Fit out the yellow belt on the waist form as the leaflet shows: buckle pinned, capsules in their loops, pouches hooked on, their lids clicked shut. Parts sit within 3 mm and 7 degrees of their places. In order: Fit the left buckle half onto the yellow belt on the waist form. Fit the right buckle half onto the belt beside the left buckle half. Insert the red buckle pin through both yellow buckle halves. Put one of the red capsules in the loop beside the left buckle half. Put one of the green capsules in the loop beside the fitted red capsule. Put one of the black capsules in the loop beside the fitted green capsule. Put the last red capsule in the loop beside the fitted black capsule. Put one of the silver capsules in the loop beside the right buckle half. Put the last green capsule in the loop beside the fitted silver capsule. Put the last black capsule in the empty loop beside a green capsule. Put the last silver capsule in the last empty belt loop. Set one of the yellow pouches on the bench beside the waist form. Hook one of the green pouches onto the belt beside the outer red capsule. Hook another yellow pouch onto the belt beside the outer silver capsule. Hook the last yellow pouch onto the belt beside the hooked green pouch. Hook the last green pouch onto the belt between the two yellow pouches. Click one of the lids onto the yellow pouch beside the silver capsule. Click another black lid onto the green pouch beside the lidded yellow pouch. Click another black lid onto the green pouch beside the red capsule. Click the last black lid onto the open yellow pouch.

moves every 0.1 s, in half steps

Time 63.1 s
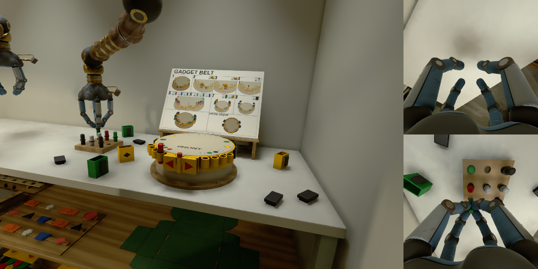C514 R384553482500600501414500449010t500487679i514500678m500516679r485500679e456448411 L275522499500600500597500477049t500535679i534500678m500465679r465500679e309487406

R542450456498508501500
R559464441498512501500
R570478428498514501500
R575486422498514501500e585510447
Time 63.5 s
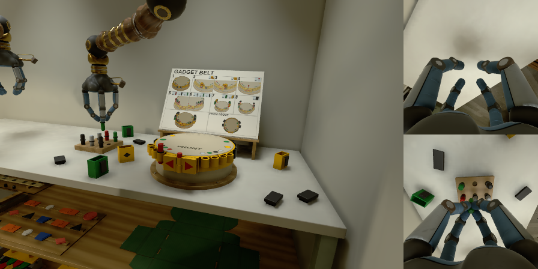C514 R396543470500600501410500456010t500487679i514500678m500517679r485500679e475448404 L276522499500600500597500477049t500535679i534500678m500465679r465500679e309487406

R574488421498514499500e580506444
R575488422498514499500e577504440
R575488422498514501500e576504435
R575488422498516501500
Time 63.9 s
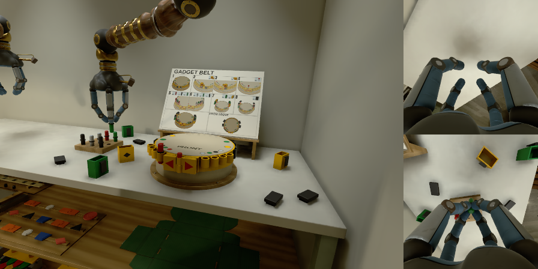C514 R410541455500600501406500465010t500487679i514500678m500517679r485500679e494449389 L275522499500600500597500477049t500535679i534500678m500465679r465500679e309487406

R577488422498516499500
R576488420498514499500
R575488422498514499500
R575488422498514499500
